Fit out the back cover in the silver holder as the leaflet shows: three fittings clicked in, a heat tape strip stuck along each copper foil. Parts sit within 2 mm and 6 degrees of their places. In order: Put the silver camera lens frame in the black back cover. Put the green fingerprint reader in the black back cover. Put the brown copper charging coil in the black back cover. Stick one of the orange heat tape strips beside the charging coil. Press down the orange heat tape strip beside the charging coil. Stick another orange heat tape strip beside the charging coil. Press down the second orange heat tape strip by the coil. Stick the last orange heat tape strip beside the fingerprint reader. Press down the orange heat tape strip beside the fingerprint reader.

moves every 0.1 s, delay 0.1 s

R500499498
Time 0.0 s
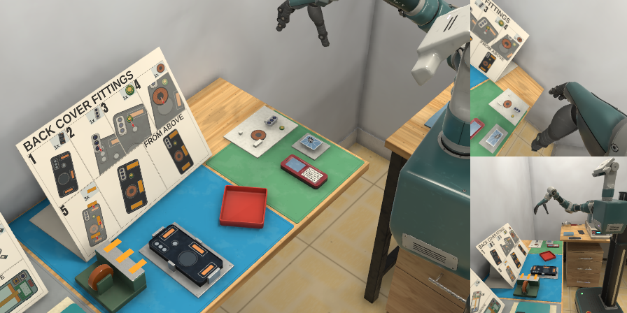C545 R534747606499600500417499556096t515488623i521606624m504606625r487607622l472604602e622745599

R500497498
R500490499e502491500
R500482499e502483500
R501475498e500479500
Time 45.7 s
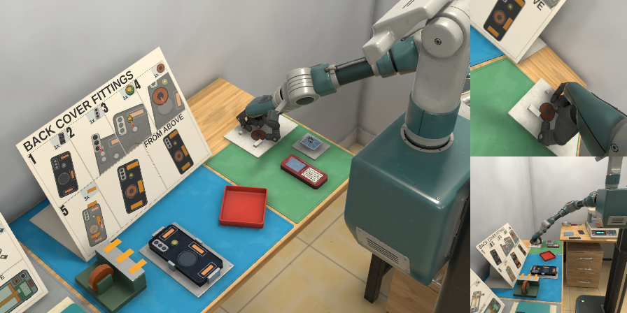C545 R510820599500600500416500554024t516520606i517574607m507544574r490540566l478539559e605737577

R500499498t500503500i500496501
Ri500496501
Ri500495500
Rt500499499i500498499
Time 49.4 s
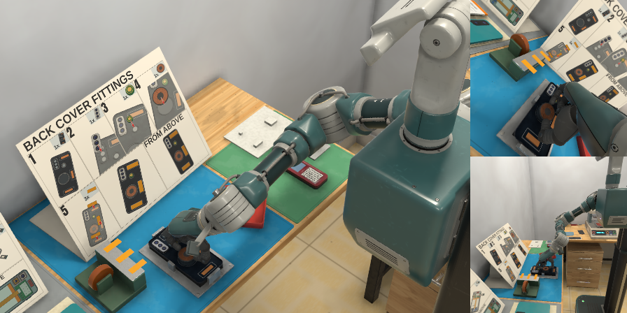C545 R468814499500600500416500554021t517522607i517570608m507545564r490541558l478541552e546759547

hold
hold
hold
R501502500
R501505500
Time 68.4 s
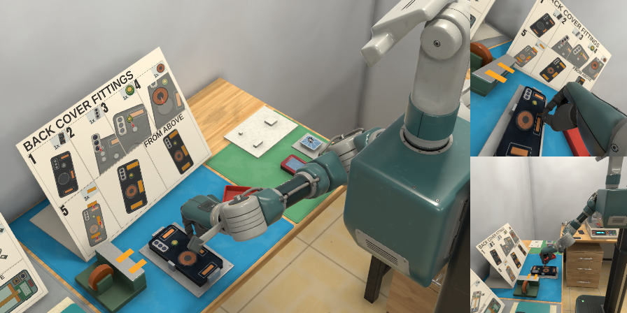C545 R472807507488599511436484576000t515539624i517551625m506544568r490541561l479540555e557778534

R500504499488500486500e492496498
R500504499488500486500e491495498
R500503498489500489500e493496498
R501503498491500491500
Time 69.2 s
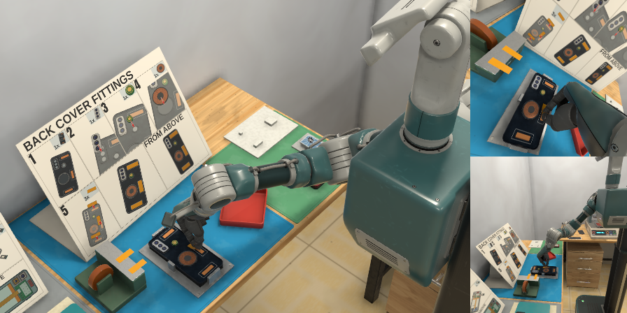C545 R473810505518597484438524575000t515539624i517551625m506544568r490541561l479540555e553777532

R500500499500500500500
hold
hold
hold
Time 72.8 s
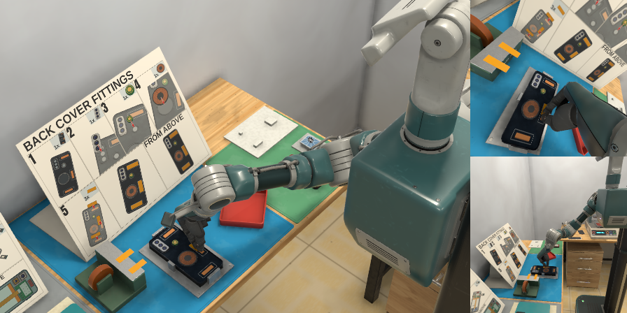C545 R474812506517597483440524576000t515537625i517549625m506544568r490541561l479540555e554777531

hold
hold
hold
R500501499
R500499499
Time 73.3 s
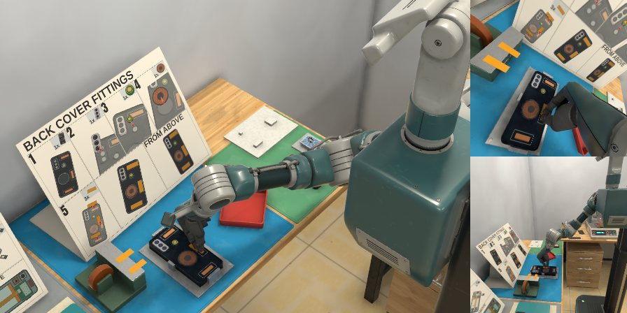C545 R474812506517597483440524576000t515537625i517548625m506544568r490541561l479540555e553777531

R500496499
R501495499
R501496499
hold
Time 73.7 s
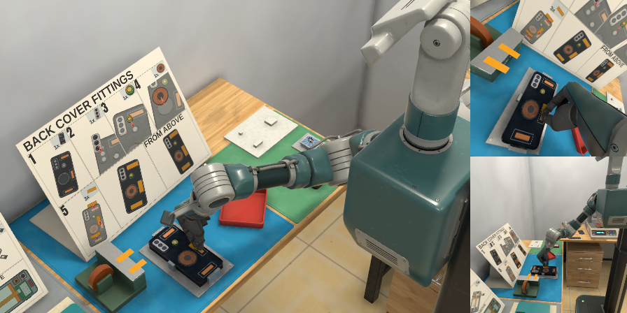C545 R474811506517597483440524576000t515538624i517550625m506544568r490541561l479540555e553777531

hold
hold
hold
R501500498500501500500
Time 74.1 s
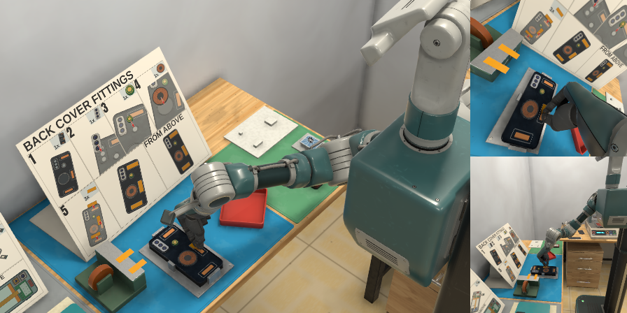C545 R474810506517597483440524576000t515539624i517550625m506544568r490541561l479540555e553777531

hold
hold
hold
R501501499
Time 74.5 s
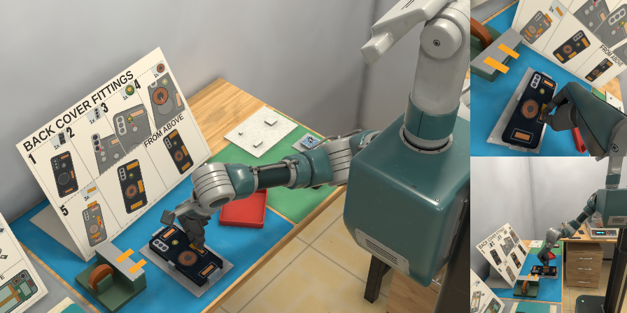C545 R474811505517597483440524577000t515539624i517550625m506544568r490541561l479540555e553777531

R501503499
R500505500
R498506500
R499504500
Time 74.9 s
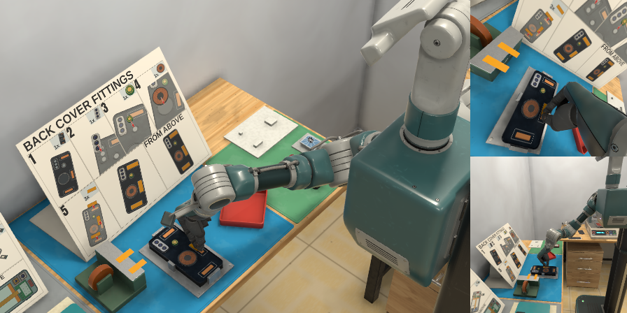C545 R474812506517597483440524577000t515538624i517549625m506544568r490541561l479540555e554777531

hold
hold
hold
hold
R500503499t501499500i500501501
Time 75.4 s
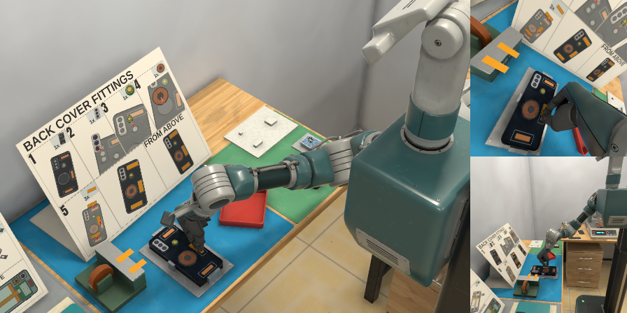C545 R474812506517597483440524576000t515537625i517549625m506544568r490541561l479540555e554777531

Rt500495501
hold
Rt500495501i500501501
Rt500495501
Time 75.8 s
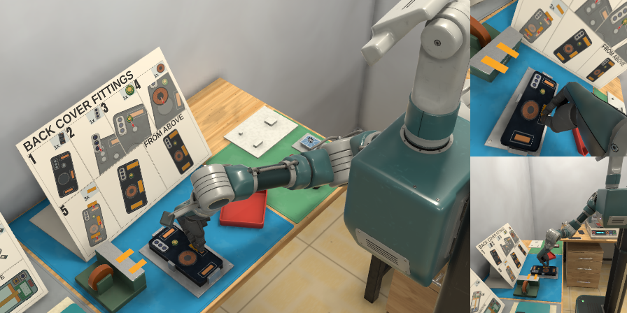C545 R473812506517597483440524577000t515533625i517547624m506544568r490541561l479540555e554778531

Rt500495501i500501501
Rt500495500
Rt500495500
Rt500495500
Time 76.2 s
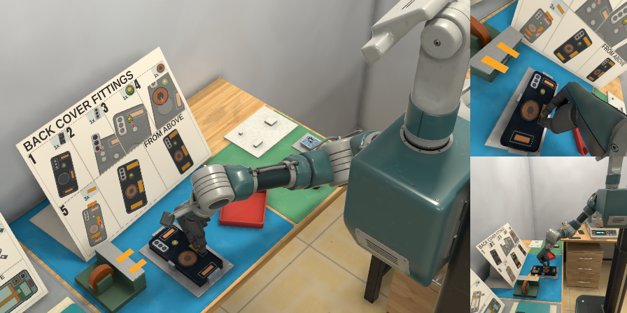C545 R473812506517597483440524577003t514527626i518546624m506544568r490541561l479540555e554778531

hold
hold
Rt501498500i500501501
Rt500495500
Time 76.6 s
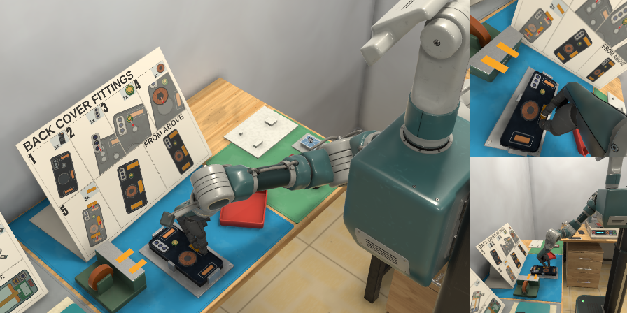C545 R473812506517597483440524577006t514524626i518546624m506544568r490541561l479540555e554778531

Rt499494500
Rt499494500
Rt499494500
Rt499494500
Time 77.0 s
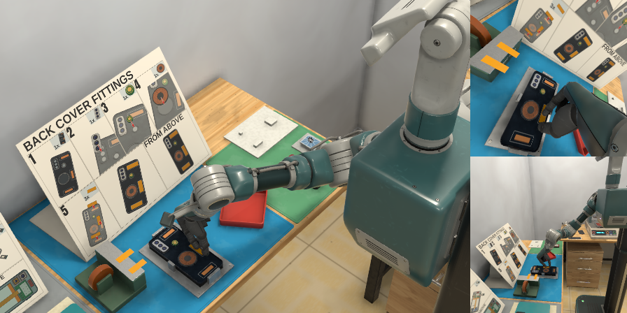C545 R474812506517597483440524577013t514517626i518546624m506544568r490541561l479540555e554778531

Rt499494500
Rt499494500
Rt499494500
Rt499494500
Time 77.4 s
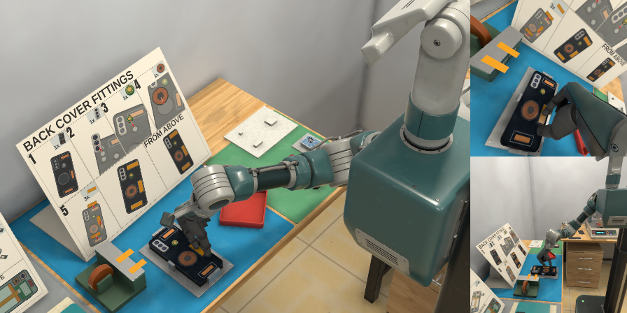C545 R474812506517597483440524577020t513510626i518546624m506544568r490541561l479540555e554778531

Rt499494499
Rt499494499
R501500499t503491498i498512502m500500506r500499505l500499505
R501496498t503499499i497520502
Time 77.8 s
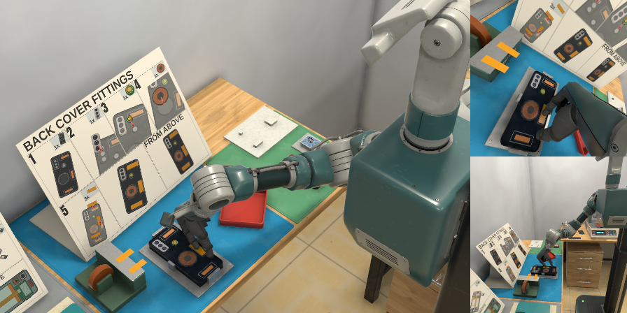C545 R474812506517597483440524577026t512504625i518546624m506544569r490541561l479540555e554778531

R501491498t503506499
R504491495501500501500t501511500
R508494491502499501500t500513500i499504500
R510497488502498501500t500515500
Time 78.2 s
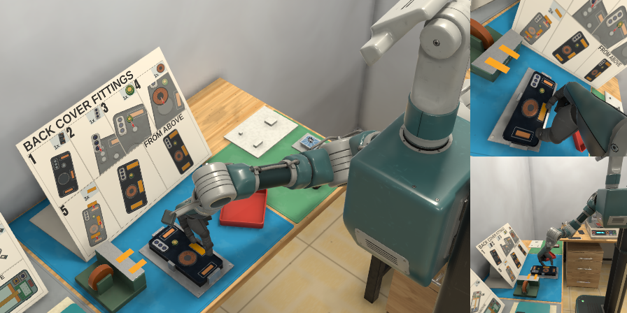C545 R475810505517597483440523577031t515509624i515565626m506544574r490540566l479539560e553777531

R510498488501499502500t500515500e504502501
R510499488501499502500t500513500
R510499489502499501500t501510498i502489497m500500499r500500499l500500499
R507502491501499501500t500501500i500501500m500499500r499500500l500499500
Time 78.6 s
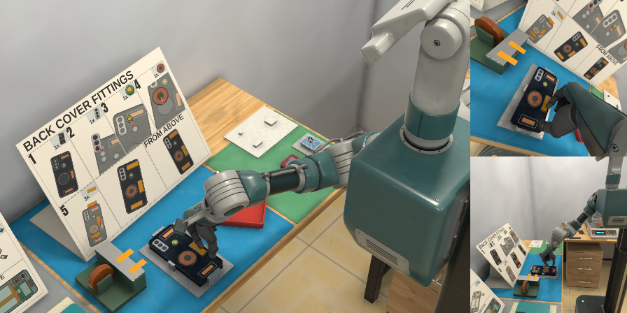C545 R479809500514598487438519576011t515527624i515563625m506544574r490540566l479539560e556779531

R504504494t500503499i500498499
Rt501514497i501490497m500500498r500500498l500500498
Rt500500501i500503501m499500500r500500501l501500500
Rt500503500i500499500m500500499r500501500l501500500
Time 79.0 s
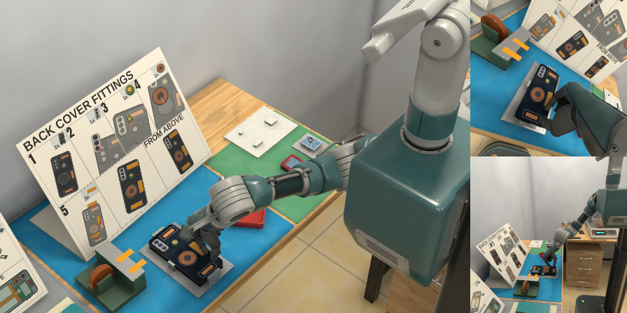C545 R480810498514598487437519575000t516535623i516556623m507543573r490540565l478539559e557780530

Rt499493502i498510502m500500501r500500501
Ri499505501
hold
R501501499t500498500
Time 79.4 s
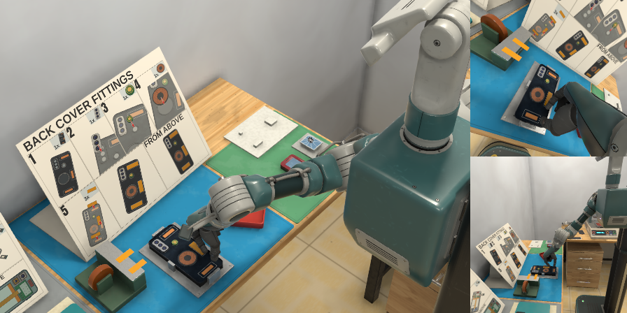C545 R480810498514598487437519575010t515529624i515564625m506544574r490540566l479539559e557780530

R500504499
R500506500
R498506502
R496505503i500501500
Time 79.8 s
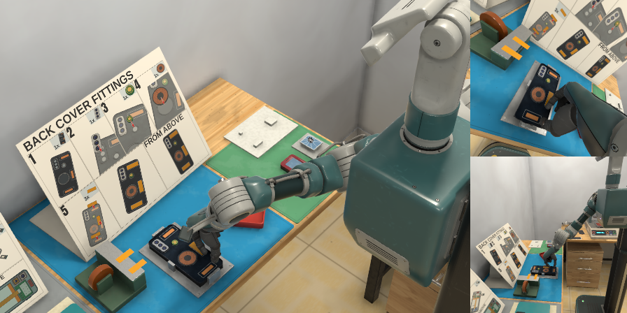C545 R480811499514598487437519575010t515528624i515562625m506544574r490540566l479539559e557780530

R494504504
R493503506i499506501
R491502507i499509502
R492502507i498511503
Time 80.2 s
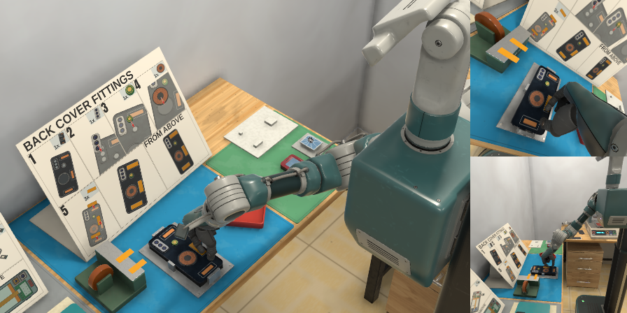C545 R477812501514598486437519575008t515528624i516559623m506544574r490540566l479539559e556779531

R492502507i498512503
R493501507i498513503
R495495505i498513503
R497488502i498513502
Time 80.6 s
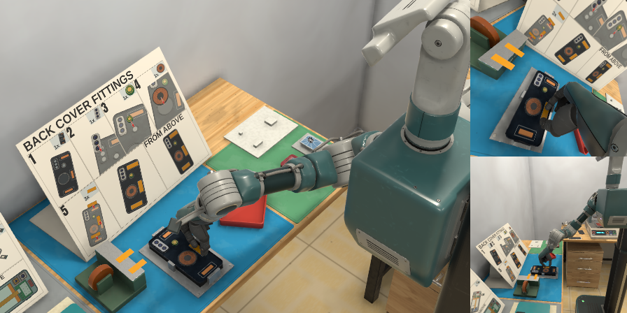C545 R474811504514598486437519575010t515528624i515562625m506544574r490540566l479539559e555778531

R499483500i499508501
R501483498i500497499
R501489498i501493499
Ri501493499
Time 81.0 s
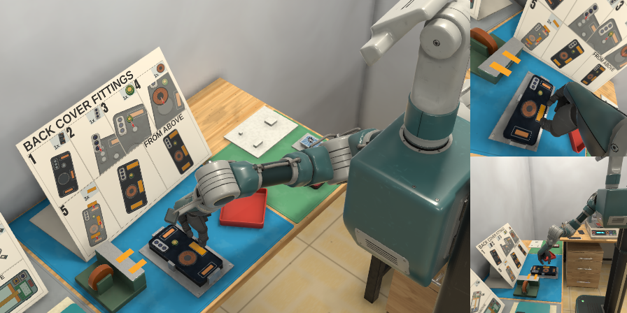C545 R474805504514598486437519575014t515528624i514570626m506543574r490540566l479539559e552776532

hold
Ri500498500
R500500499501499500500
R499500498501497502500e500497505
R497499498502495504500
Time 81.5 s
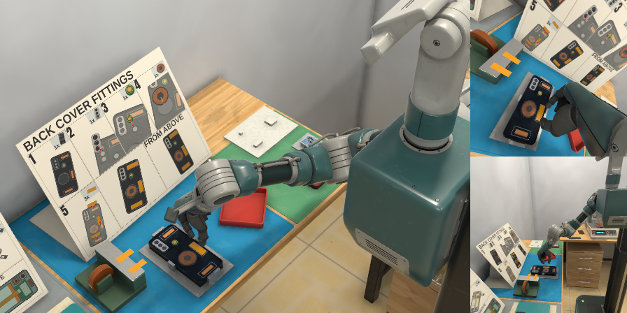C545 R474805504514598487436519575012t515528624i515566626m506543574r490540566l479539559e552776533

R495499498503492506500
R493499497503488508500
R492499496503486509500
R491499496504485510500
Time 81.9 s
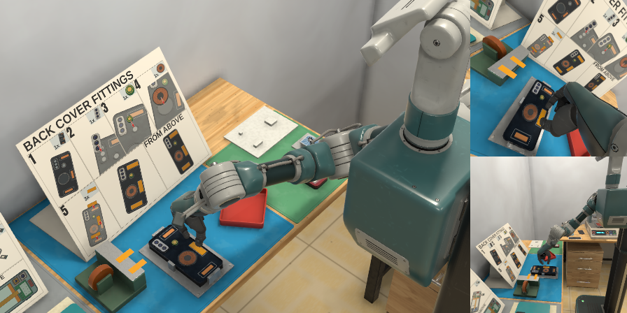C545 R471804504506600493425509565012t515528624i515566626m506543574r490540566l479539559e555775536

R491499497504485510500
R491499497503485510500
R491499497503485511500
R491499496504485511500
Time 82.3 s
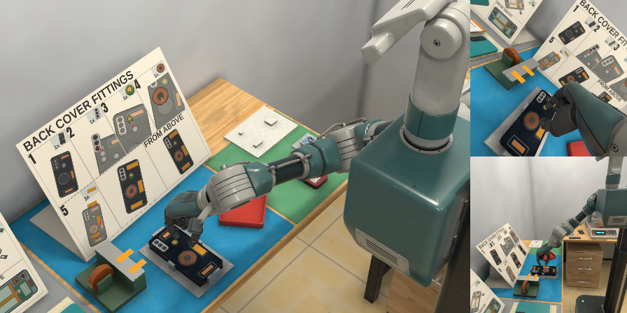C545 R466804503492600498412494547012t515528624i515566626m506543574r490540566l479539559e559775541

R491500496504486510500
R491500497504486510500e508495513
R491500497503485510500
R491499498503485510500
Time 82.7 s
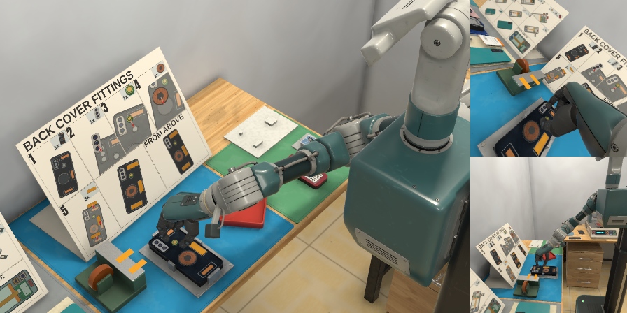C545 R461804502477597501406478526012t515528624i515566626m506543574r490540566l479539559e563773546

R491499498502485511500
R490500498500485511500
R490500498497485510500
R490500498496485510500
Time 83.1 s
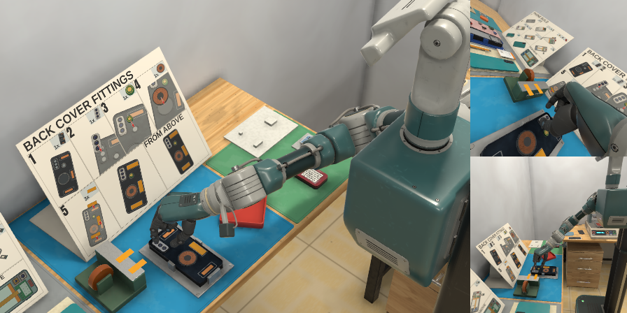C545 R456804502463593495407463503012t515528624i515566626m506543574r490540566l479539559e566771550

R491500499495486510500
R491500498495486510500
R490500498495485510500
R489500499495485510500
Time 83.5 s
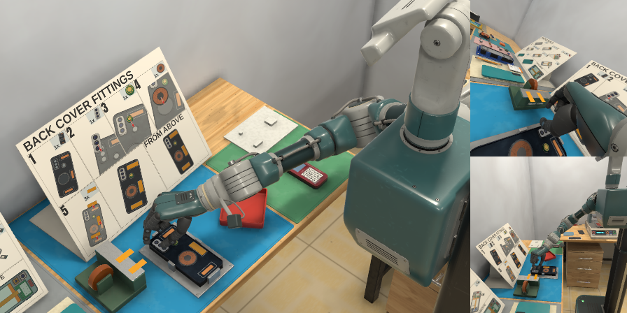C545 R452804501452586480415450487012t515528624i515566626m506543574r490540566l479539559e566767555

R489500499495485510500
R490499498495485510500
R490499499496485510500
R490500499496485510500
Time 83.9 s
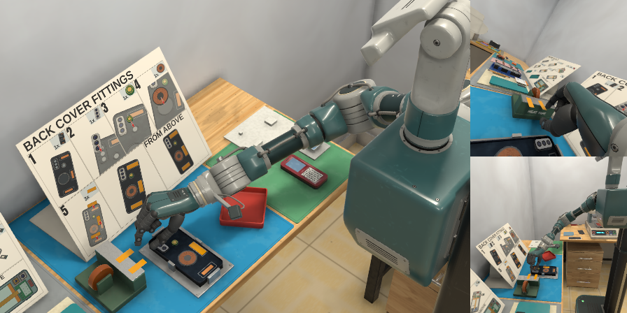C545 R447803500447576463428436473012t515528624i515566626m506543574r490540566l479539559e559758558

R490500498495486509500
R491500498496487508500
R493500498497490507500
R496500499498494505500
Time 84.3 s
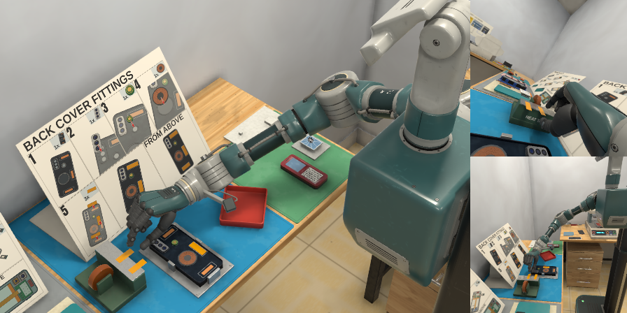C545 R442803500446567448443426464012t515528624i515566626m506543574r490540566l479539559e550755554

R499500499499497502500
hold
R500499498
hold
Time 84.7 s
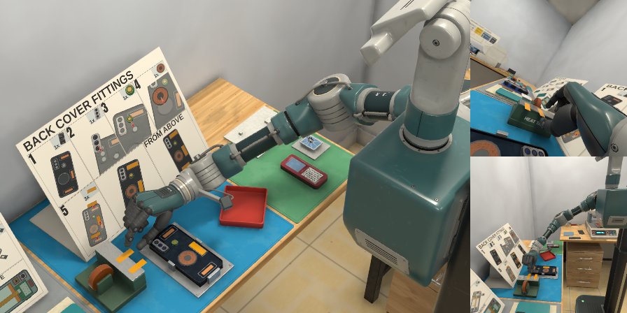C545 R442803500447564445447424463012t515528624i515566626m506543574r490540566l479539559e549755553

hold
R498502496
R496504494
R495505494
R495504495
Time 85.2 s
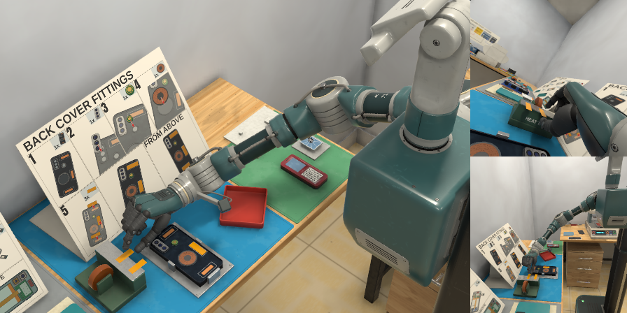C545 R440804498447564445447424463012t515528624i515566626m506543574r490540566l479539559e548755551

hold
R500501498
hold
hold
Rt500502500i500496500
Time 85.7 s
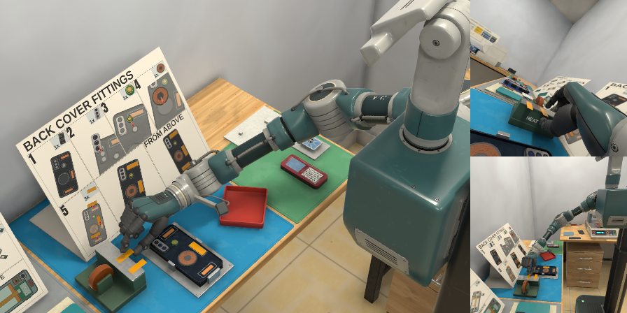C545 R439805498447564445447424463012t515528624i515566626m506543574r490540566l479539559e546756550

Rt500504500i500494500
Rt500504500i500493500
Rt500504500i501493500
Rt500504500i501493500
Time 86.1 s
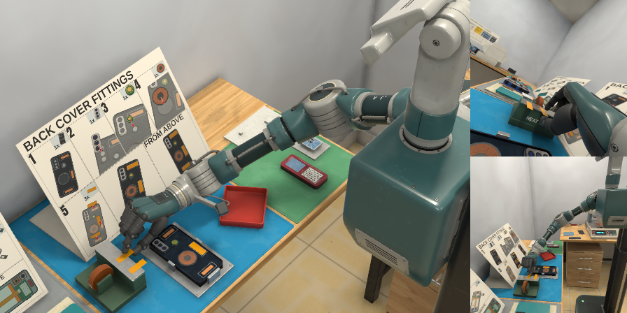C545 R439805497447564445447424463005t515532624i515560626m506543574r490540566l479539559e546756550

Rt500504500i501493499
Rt500504500i501494499
Rt500504500
Rt500504500
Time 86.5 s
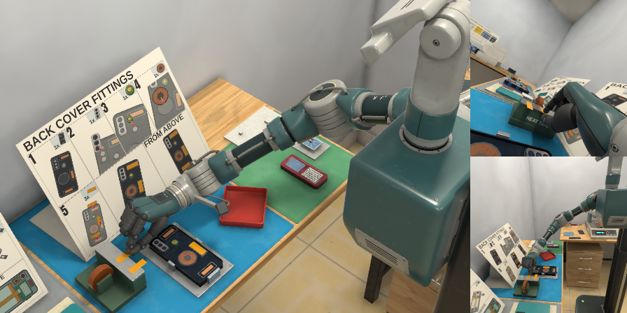C545 R439805498447564445447424463000t515537624i517552626m506543574r490540566l479539559e546756550

Rt500505500i500501500
Rt500502499i500497499
Rt500503498i501494498m500500498r500501498l500501498
Rt500502499i501493498m500500497r500500497l500500498
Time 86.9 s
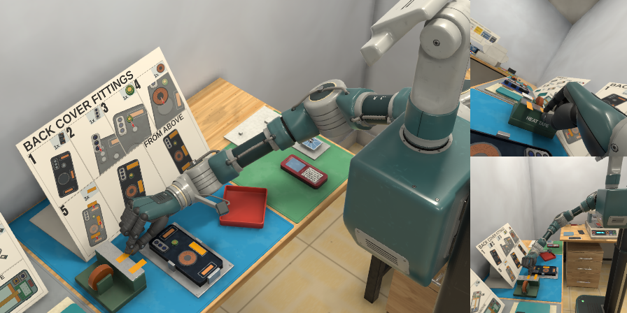C545 R439805497447564445447424463000t515539624i517552625m506543574r490540565l479539559e546756550

R500499499t500503499m500500497l500500497
R500494499t500504499m500500497r500500497l500500498
R501489499m500500497
R501485499r500501498l500501499
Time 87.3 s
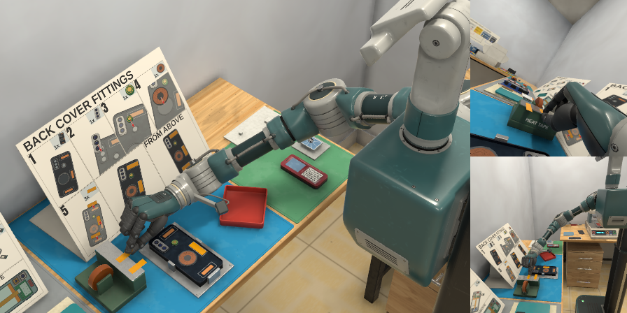C545 R439803497447564445447424463000t515539624i517551625m506544569r490540562l479539556e547755551

R501483499
R505481497501502499500
R511480495503504497500
R523485492506506493500
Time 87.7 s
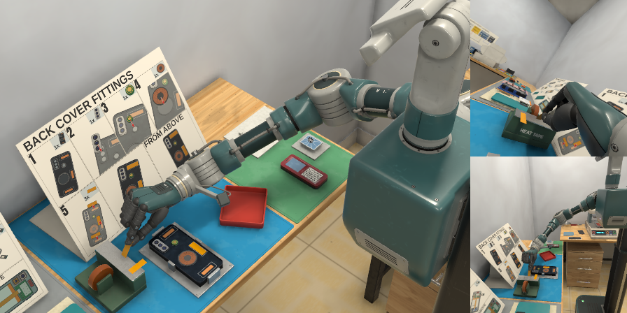C545 R441795497446566448444426463000t515539624i517551625m506544568r490541561l478540555e551751557

R535493488509508490500
R542497486510508489500
R544498485511505488500
R544499485511498488500
